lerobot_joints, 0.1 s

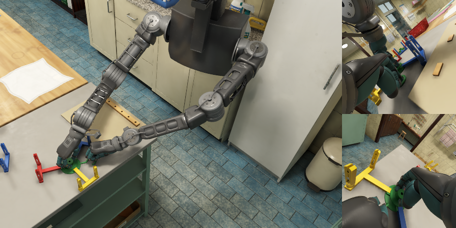R joints 42 21 -25 71 11 -73 34, 714 -297 30, 0 -2 -100, 95 -31 0, 18, tips 0 31 121, 23 58 123, 6 70 123, -10 43 56. L joints 72 -9 -105 45 35 -8 47, 650 -240 12, 34 -32 -89, -50 74 -45, 0, tips 21 -44 80, 19 -42 123, 6 -44 75, -10 -40 67. Torso joints 359. Base. Camera 1269 327 1149, -66 -24 -72, -41 91 8
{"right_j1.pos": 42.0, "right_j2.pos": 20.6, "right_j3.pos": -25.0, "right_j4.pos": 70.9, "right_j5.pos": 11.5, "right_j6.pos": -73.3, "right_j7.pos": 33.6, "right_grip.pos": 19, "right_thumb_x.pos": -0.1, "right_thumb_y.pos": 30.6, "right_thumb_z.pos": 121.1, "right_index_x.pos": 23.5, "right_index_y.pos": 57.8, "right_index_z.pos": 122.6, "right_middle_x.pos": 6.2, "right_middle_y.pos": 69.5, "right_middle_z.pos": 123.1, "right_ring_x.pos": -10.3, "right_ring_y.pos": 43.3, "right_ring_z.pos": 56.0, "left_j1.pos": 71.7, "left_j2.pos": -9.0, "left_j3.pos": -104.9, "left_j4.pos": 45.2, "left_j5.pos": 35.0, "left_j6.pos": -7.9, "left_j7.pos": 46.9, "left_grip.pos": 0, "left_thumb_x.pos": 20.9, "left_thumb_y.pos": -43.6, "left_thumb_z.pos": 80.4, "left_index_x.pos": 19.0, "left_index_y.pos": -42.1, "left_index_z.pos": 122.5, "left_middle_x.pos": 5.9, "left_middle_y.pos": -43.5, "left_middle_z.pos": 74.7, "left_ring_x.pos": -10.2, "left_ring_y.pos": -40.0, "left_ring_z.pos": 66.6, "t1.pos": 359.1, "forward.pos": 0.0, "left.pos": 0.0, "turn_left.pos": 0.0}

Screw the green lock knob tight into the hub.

{"right_j1.pos": 39.9, "right_j2.pos": 20.6, "right_j3.pos": -25.3, "right_j4.pos": 70.6, "right_j5.pos": 11.3, "right_j6.pos": -72.6, "right_j7.pos": 34.6, "right_grip.pos": 3, "right_thumb_x.pos": 15.4, "right_thumb_y.pos": 35.9, "right_thumb_z.pos": 122.1, "right_index_x.pos": 23.5, "right_index_y.pos": 61.8, "right_index_z.pos": 124.5, "right_middle_x.pos": 6.2, "right_middle_y.pos": 68.5, "right_middle_z.pos": 124.1, "right_ring_x.pos": -10.3, "right_ring_y.pos": 43.4, "right_ring_z.pos": 56.0, "left_j1.pos": 70.5, "left_j2.pos": -8.0, "left_j3.pos": -103.4, "left_j4.pos": 46.9, "left_j5.pos": 33.0, "left_j6.pos": -9.2, "left_j7.pos": 46.8, "left_grip.pos": 0, "left_thumb_x.pos": 21.3, "left_thumb_y.pos": -44.3, "left_thumb_z.pos": 80.8, "left_index_x.pos": 17.3, "left_index_y.pos": -41.6, "left_index_z.pos": 121.4, "left_middle_x.pos": 5.9, "left_middle_y.pos": -43.5, "left_middle_z.pos": 74.6, "left_ring_x.pos": -10.2, "left_ring_y.pos": -39.8, "left_ring_z.pos": 66.7, "t1.pos": 357.5, "forward.pos": 0.1, "left.pos": -0.1, "turn_left.pos": 0.0}
